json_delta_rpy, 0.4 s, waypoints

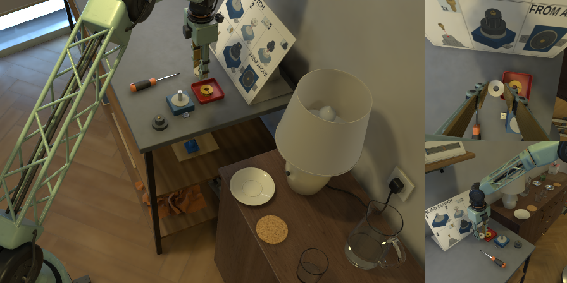R 763 658 69, 2 2 -100, 0 -100 -2, 46. Camera 251 -539 1266, 27 56 -78, 92 -39 4

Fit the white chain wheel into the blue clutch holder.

{"arm": {"position": {"x": -103.5, "y": -84.4, "z": 44.6}, "rotation": {"roll": -0.9, "pitch": 1.1, "yaw": 0.0}, "grip": 0.23}}
